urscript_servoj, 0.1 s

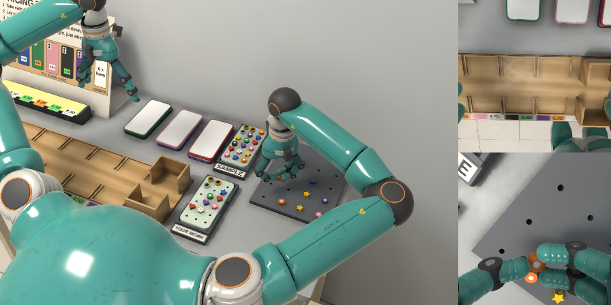R joints 123 68 -67 108 -78 99 -67, 503 -154 55, 0 0 -100, 72 -70 0, 6, tips 0 -13 129, 12 10 131, -12 11 131. L joints 159 88 -81 104 -55 115 -33, 427 266 245, 0 0 -100, 0 -100 0, 126, tips 0 75 145, 12 -74 147, -12 -74 147. Torso joints 258. Base. Camera -287 -416 928, 65 33 -69, 45 -89 0
servoj([2.1513, 1.1868, -1.1607, 1.8781, -1.3615, 1.7264, -1.1642]) # right
rq_move(243) # right
set_thumb([0.000, -0.013, 0.129]) # right
set_index([0.012, 0.010, 0.131]) # right
set_middle([-0.012, 0.011, 0.131]) # right
servoj([2.7738, 1.5286, -1.4182, 1.8078, -0.9653, 2.0045, -0.5702]) # left
rq_move(0) # left
set_thumb([0.000, 0.075, 0.145]) # left
set_index([0.012, -0.074, 0.147]) # left
set_middle([-0.012, -0.074, 0.147]) # left
set_torso([0.258])
set_base([0.000, 0.000, 0.0000])

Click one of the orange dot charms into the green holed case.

servoj([2.1876, 1.0814, -1.1559, 1.9147, -1.3471, 1.7344, -1.0167]) # right
rq_move(255) # right
set_thumb([0.000, -0.010, 0.128]) # right
set_index([0.012, 0.008, 0.130]) # right
set_middle([-0.012, 0.009, 0.130]) # right
set_base([0.000, 0.000, -0.0001])
